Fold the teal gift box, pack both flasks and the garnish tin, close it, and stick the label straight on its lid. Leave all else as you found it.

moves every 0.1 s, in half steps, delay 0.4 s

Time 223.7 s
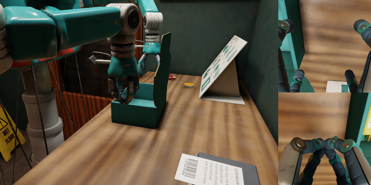C521 R488551371502600507587495550003t500491622i507500622m500508623r493500622e441503311 L511554466500600499448501585109t500561624i561500623m500439624r439500623e489463524

L531524615
L529524616500498500500t500501500i502500500m500499500r498500500
L530522618
L530522618502498499500t500502500i502500500m500498500e479516528
L529522616e484516520
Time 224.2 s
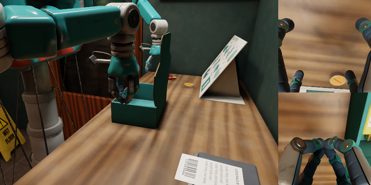C521 R488551371502600507587495550003t500491622i507500622m500508623r493500622e441503311 L520562501500600499446500584113t500563623i563500623m500437624r437500623e478467545

L526520607501498497500e490520515
Ri495500498 L516512567e492516511
hold
L499496498500500500500
hold
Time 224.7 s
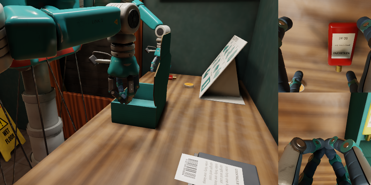C521 R488551371502600507587494550003t500491622i507500622m500508623r493500622e441503311 L528568530500600500445500584117t500565623i565500623m500435624r435500623e473471552

Ri496500498
hold
hold
hold
Rt500503499
hold
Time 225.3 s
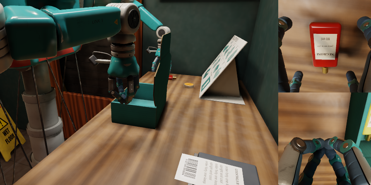C521 R488551371502600507587495550003t500491622i507500622m500508623r493500622e441503311 L529569535500600499445500583117t500566623i565500623m500435624r435500623e472473553

L500498500
L509512500500502500500
L520530496500506500500
L520538496500506500500
L510532497
L500526500
L498524501
L498516501
Rt500503499
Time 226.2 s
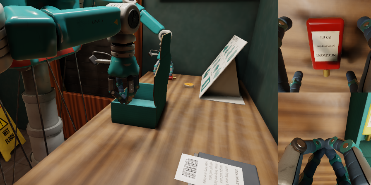C521 R488551371502600507587495550003t500492622i507500622m500508623r493500622e441503311 L532575534500600499447500585117t500565623i565500623m500435624r435500623e475478550

L498498501
Lt500493500i495500500m500505500r505500500
Lt500487500i488500500m500511500r511500500
Lr511500500
Lt500492500i489500500m500510500r511500500
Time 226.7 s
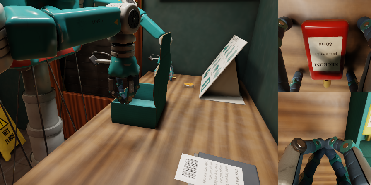C521 R488551371502600507587495550003t500492622i507500622m500508623r493500622e441503311 L533580534500600499447500585117t500565623i565500623m500435624r435500623e476482548

Lt500496500i489500500m500511500r511500500
Lt500497500i488500500m500511500r511500500
Lt500496500i495500500m500510500r509500500
Lt500493500i502500500m500499500r498500500
Lt500501500i495500500m500504500r505500500
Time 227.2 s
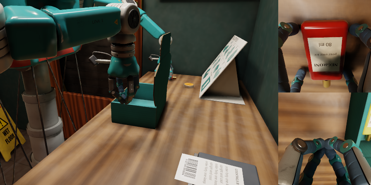C521 R488551371502600507587495550003t500492622i507500622m500508623r493500622e441503311 L533580534500600499447500585093t500553624i553500623m500446624r447500623e476482548

Lt500496500i485500499m500513499r514500499
Lt500491499i476500496m500523496r523500496
Lt500488499m500522496r523500496
Rt500503499
Rm500496498r505500498
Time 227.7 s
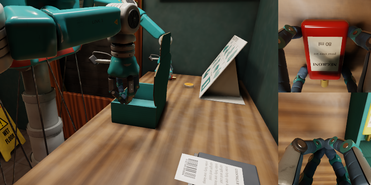C521 R488551371502600507587495550003t500492622i507500622m500508623r493500622e441503311 L533580534500600499447500585085t500549624i548500623m500451624r451500624e476482548

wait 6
L500490500
L500470500
L498452501
L497444499e494460510
L497450499
L498470501
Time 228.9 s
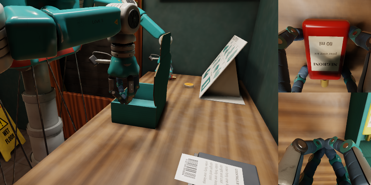C521 R488551371502600507587495550003t500492623i507500622m500508623r493500623e441503311 L533579534500600499447500585082t500549623i544500623m500454623r453500623e476482548

L498490501m499520496
Lm499520496
Lm499520496
Rr504500498 L492492486m498520496
Rt500501499i499500499m500499499r501500499 L476482443m498520496
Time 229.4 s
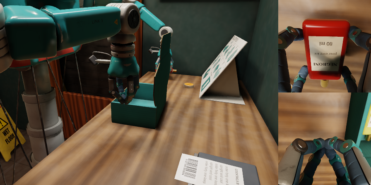C521 R488551371502600507587495550003t500492623i507500622m500508623r493500623e441503311 L533569534500600500447500585082t500549623i544500623m500454623r453500623e474474551

Rt500496500i505500500m500505500r495500500 L462470405500502500500m498520496
Rt500494500i507500500m500508500r493500500 L455466388m498520497
Ri507500501r493500501 L452468387m498520497e515472478
L452468387m498520497e520474471
Ri502500501m500502501r498500501 L452466387500502500500m498520497e524478464
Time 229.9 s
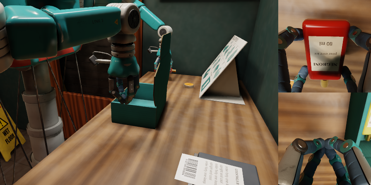C521 R488551371502600507587495550004t500492623i507500622m500508623r493500623e441503311 L530567526500600499448501585082t500549623i544500623m500454623r453500623e474473551

L454466386m498520497e527482458
Rm500499500 L453468389m498520497e529486452
L455468388m498520497e531488444
L453468389m498520497e532490437
L453466389498502501500m497520497e530486429
